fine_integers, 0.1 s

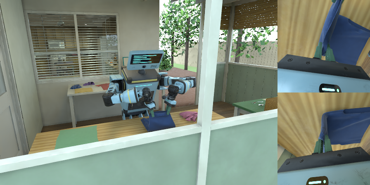R 496 -59 964, -1 26 -97, -100 -1 1, 7. L 502 75 965, 0 -26 -97, -100 -1 0, 12. Base. Camera 1780 -652 1547, -90 33 -26, 35 94 -2
49563,-5916,96360,-21017,20733,2877,710,50194,7538,96519,20906,-20697,2770,1212,0,0,0

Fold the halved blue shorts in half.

49377,-5946,96480,-21003,20716,2823,420,50012,7549,96635,20931,-20711,2806,655,-4859,85,2
